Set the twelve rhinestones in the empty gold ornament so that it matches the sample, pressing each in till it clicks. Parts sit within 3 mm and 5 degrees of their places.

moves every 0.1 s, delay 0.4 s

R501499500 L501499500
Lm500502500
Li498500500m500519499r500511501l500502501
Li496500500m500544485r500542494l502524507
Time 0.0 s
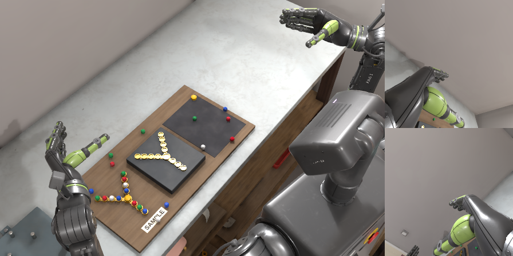C551 R570682479408493461461493592096t515488623i521606624m504606625r487607622l472604602e624765476 L444697406538500593592485463096t515512623i521394624m504394625r487393622l472396602e469761322

Li495500500m502556462r502564467l506554496
Lm502543456r503553448l507562468
Li498500500m502519467r502525453l504539454
Lr501504475l501512464
Lm500501494l501500483
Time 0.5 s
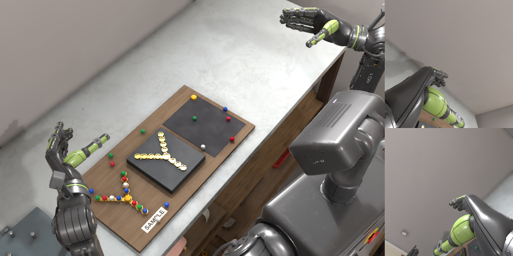C551 R570682479408493461461493592096t515488623i521606624m504606625r487607622l472604602e624765476 L444697406538500593592485463087t515512623i518395624m504426618r487421621l473409608e469761322

Lt500499500i499501500m500500496r500500497l501500495
L503500504497502503500t500489501i499511501l501500497
L508501510493506508500t500488501l500500498
L514504517490509511500t500485501i500515501
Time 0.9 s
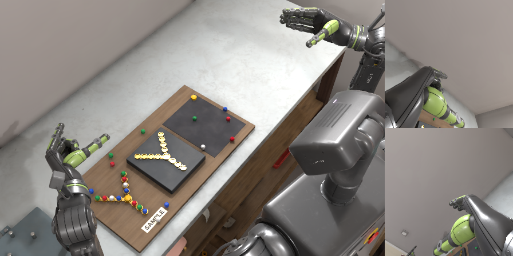C551 R570682479408493461461493592096t515488623i521606624m504606625r487607622l472604602e624765476 L444697406538500593592485463071t515512623i516395624m506456578r490460568l478461564e469761322

L520508523489510512500t500487500i500513500
L523511527489509512500t500487500i500513500
L524513528489509512500t500487500i500512500
L525515528489510512500t500488500i500512500
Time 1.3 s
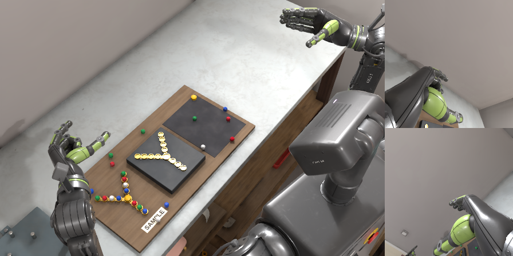C551 R570682479408493461461493592096t515488623i521606624m504606625r487607622l472604602e624765476 L446698409543510590590489458056t515502624i515405625m506456575r490460566l479461560e467759322

L525517528489510512500t500490500i500512500
L524518528489509513500t500491500i500505500
L524519527490509513500t500498500i500505500
L523521526490509512500t500498500
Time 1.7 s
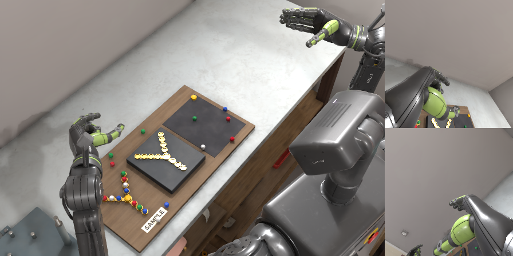C551 R570682479408493461461493592096t515488623i521606624m504606625r487607622l472604602e624765476 L457705421552533579584497446032t515486624i515421625m506456575r490460566l479461560e463752325

L523522526489510512500
L522523526489510512500t500494499i500506499m500500498r500499498l500500498
L522524525489509512500t500498500i500503500m500500499r500499500l501500500
L521526523489509512500t500494499i501506499m500500498r500499498l501500498
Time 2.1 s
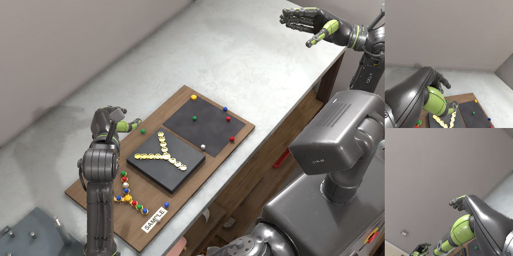C551 R570682480408493461461493592096t515488623i521606624m504606625r487607622l472604602e624765476 L468715433554555564575503434020t515478624i515429625m506456574r490460566l479461560e460748335

L520527522489509512500t500501500i500497500m500500501r500500501l500500501
L517525519490509512500l500500501
L514520515490509512500
R500499498 L509513508492507509500
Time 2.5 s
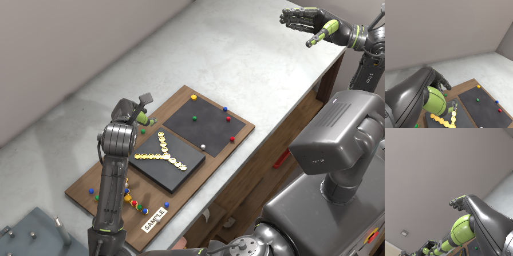C551 R570682480408493461461493592096t515488623i521606624m504606625r487607622l472604602e624765476 L477727444550575544564503423014t515475624i515434625m506456573r490460565l479461559e459746347

L504504502
hold
hold
hold
